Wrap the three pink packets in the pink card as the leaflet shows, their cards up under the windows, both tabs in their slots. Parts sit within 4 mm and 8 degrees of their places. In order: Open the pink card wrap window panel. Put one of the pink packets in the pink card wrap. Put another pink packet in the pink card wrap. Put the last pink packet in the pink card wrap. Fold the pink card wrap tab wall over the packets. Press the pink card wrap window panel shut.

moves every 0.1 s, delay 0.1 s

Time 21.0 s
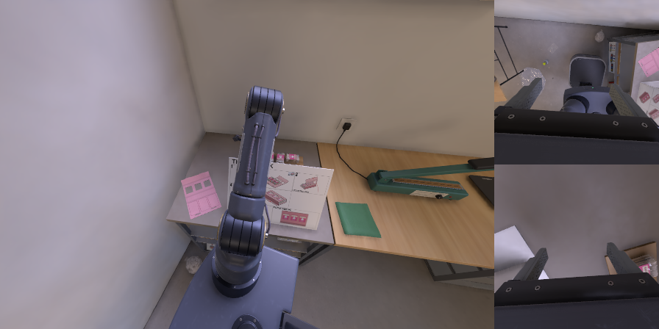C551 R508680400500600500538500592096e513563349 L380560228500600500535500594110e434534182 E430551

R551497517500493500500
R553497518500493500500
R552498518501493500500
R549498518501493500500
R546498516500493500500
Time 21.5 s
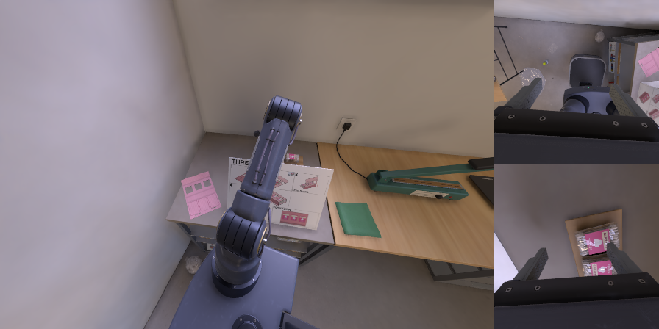C551 R536679410500600500526500597096e527572350 L380560228500600500535500594110e434534182 E430551

R534504511500495500500
R519509506501498499500
R508507502501499499500
hold
hold
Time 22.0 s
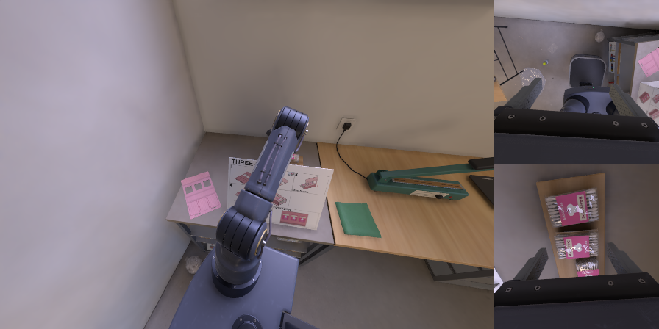C551 R548682415500600500519500598096e531579352 L380560228500600500535500594110e434534182 E430551

hold
hold
hold
R500498499
R499498499
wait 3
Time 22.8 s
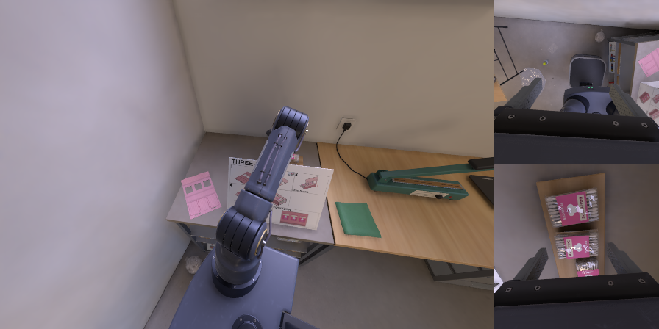C551 R548682415500600500519499598096e531578352 L380560228500600500535500594110e434534182 E430551

R501508499
R501516500
R500520500
R500517500
R500511499
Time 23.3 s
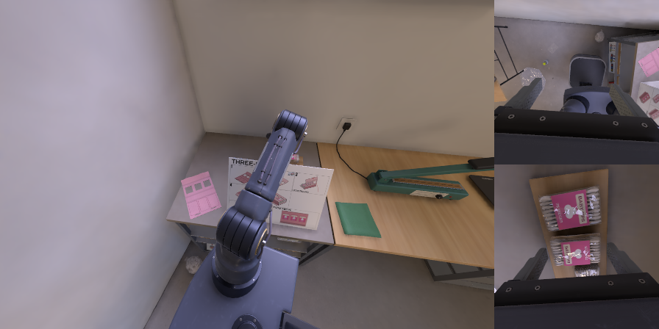C551 R548689415500600500520500598096e531584354 L380560228500600500535500594110e434534182 E430551

R500503499500500500500
hold
R500499499500500500474
R500499499
hold
hold
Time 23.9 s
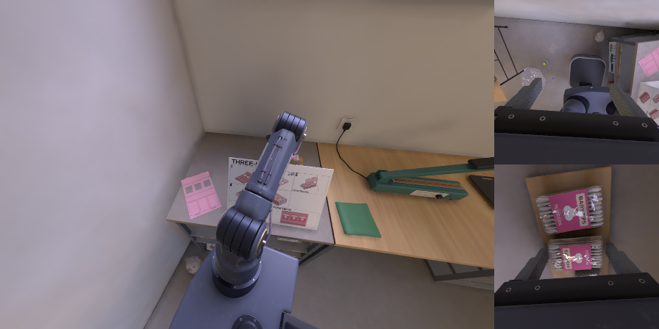C551 R548690415500600500520500598075e531584354 L380560228500600500535500594110e434534182 E430551

hold
hold
R500499499500500500494
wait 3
R501488499
R499477498500501500500
R489469495500506500500
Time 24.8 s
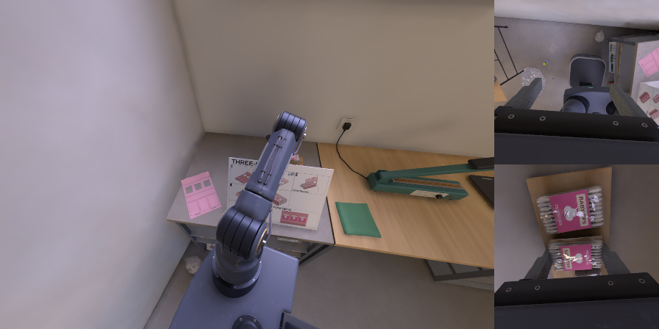C551 R548687415500600500520500598074e531581353 L380560228500600500535500594110e434534182 E430551

R477470491500513501500
R463480487500520501500
R454493483499525500500
R447499482499528500500
R447500481500528500500
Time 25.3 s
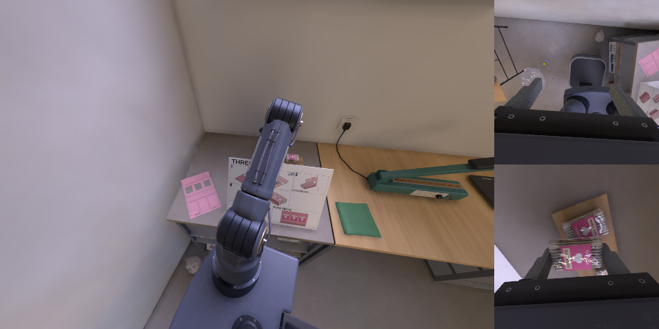C551 R531678409500600500550500586074e519567350 L380560228500600500535500594110e434534182 E430551

R447500481500528500500
R448500481500529500500
R448500481500529501500
R448499482500528501500
R448499481499528500500
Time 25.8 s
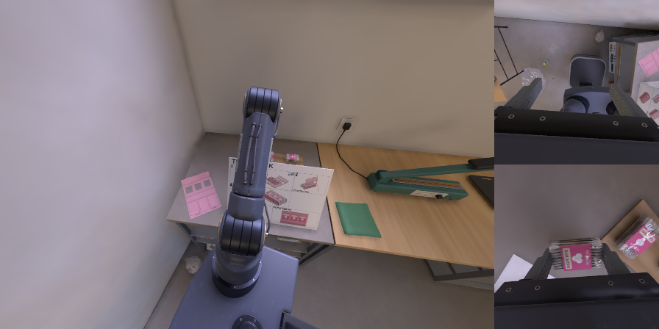C551 R500678399500600501590500544074e504559348 L380560228500600500535500594110e434534182 E430551

R447499481499529500500
R447500481500529500500
R448500481500528501500
R450499481500528501500e473497495
R449499481500529500500e470498494
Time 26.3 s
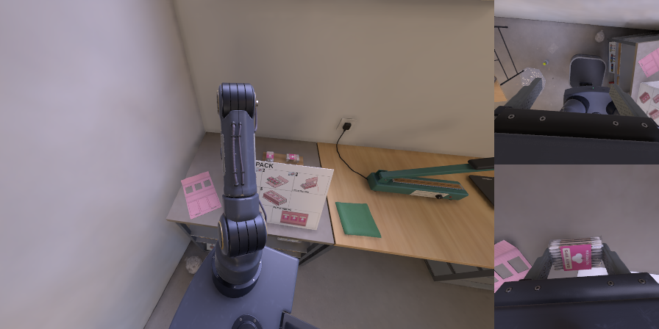C551 R474679390499600500600501498074e487556346 L380560228500600500535500594110e434534182 E430551

R449500480500529500500
R450500477500530501500
R459499469500533500500
R469499460500535500500
R487499452500533500500
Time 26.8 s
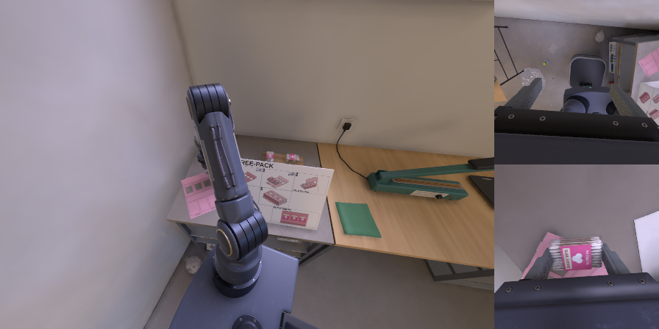C551 R449679377500600500582500443074e470554338 L380560228500600500535500594110e435534182 E430551

R506499449500529500500
R518499450500526501500
R521501455499522501500
R517505466499516500500
R509509481500508499500
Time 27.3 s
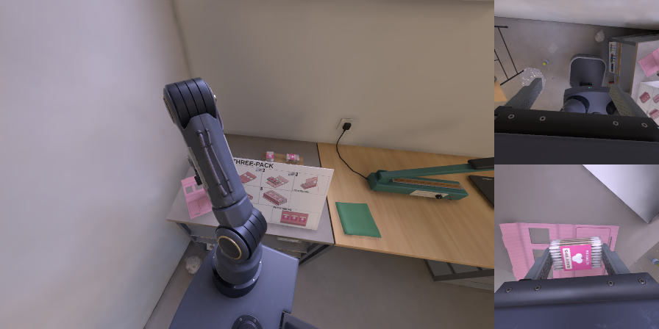C551 R453680352499600500546501411074e468547329 L380560228500600500535500594110e434534182 E430551

R504507491500503499500
R502503496500501500500
hold
R501499500
R501500500
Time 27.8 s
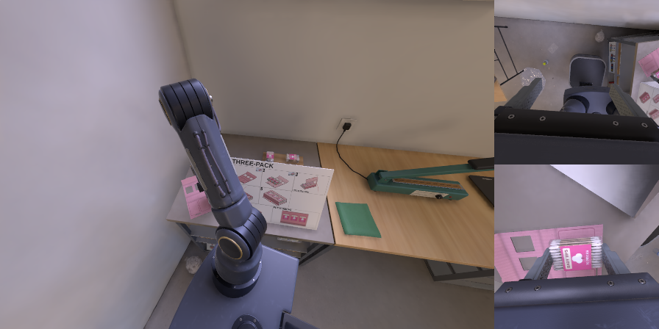C551 R455682348500600500541500409074e467548329 L380560228500600500535500594110e435534182 E430551

R501506499
R502512499
R502516500
R501516499
R501514499
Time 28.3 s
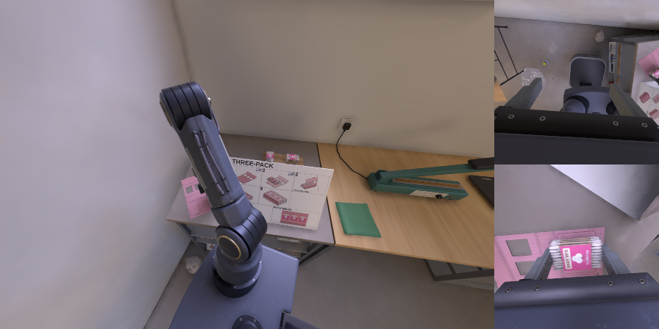C551 R455688349500600500541500409074e463553334 L380560228500600500535500594110e435534182 E430551

R501510499
R501505499
R501501499500501500518
hold
hold
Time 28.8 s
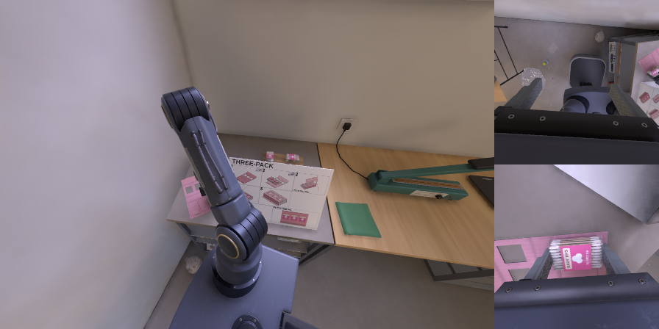C551 R455692348500600500541500409074e462556336 L380560228500600500535500594110e435534182 E430551

hold
hold
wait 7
R501500500
hold
hold
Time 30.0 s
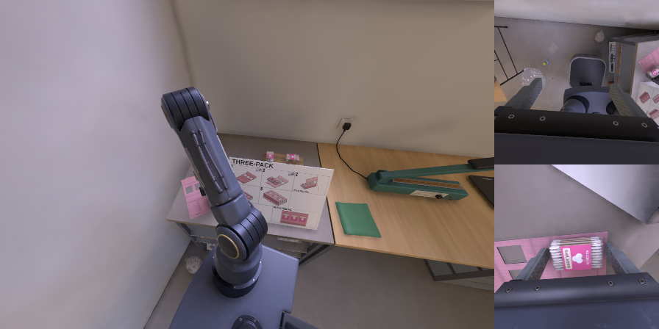C551 R455692348500600500541500409092e462556336 L380560228500600500535500594110e435534182 E430551

hold
R501489499
R500478501500499500504
R497470510500497500500
R493470521500494500500
R488481535500490500500
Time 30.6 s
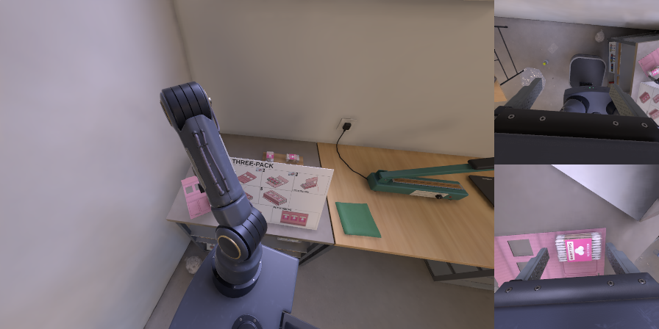C551 R454682352500600500543500410096e467549330 L380560228500600500535500594110e435534182 E430551

R486493547500487500500e505510516
R496500552500485500500
R510500550500485500500
R528499542500486500500
R541499533500487500500
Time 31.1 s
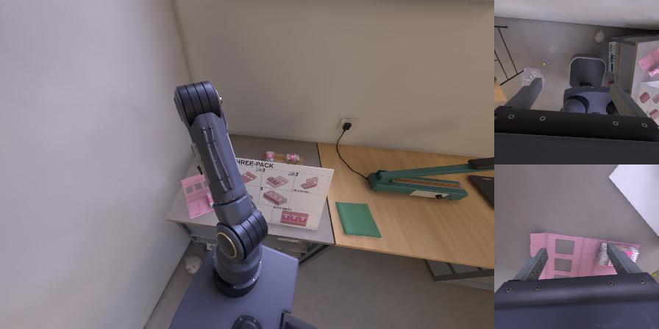C551 R454679376500600500565500424096e473554340 L380560228500600500535500594110e435534182 E430551

R548498524501489500500
R552499519501490500500
R552499516500490501500
R553499516500490500500
R553499515500491500500
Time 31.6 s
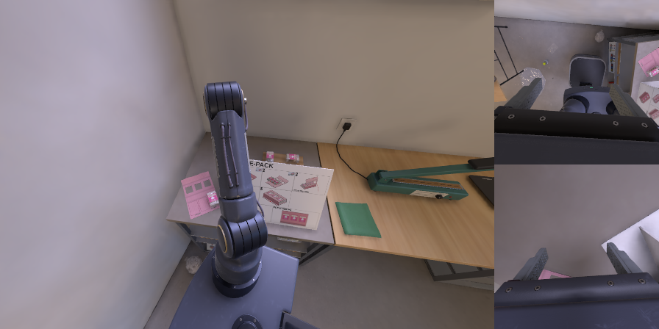C551 R480679389500600500579500438096e489556346 L380560228500600500535500594110e434534182 E430551

R553499515500491500500
R552498516500491500500
R553499516501490500500
R553499516501490500500
R553499516500491500500
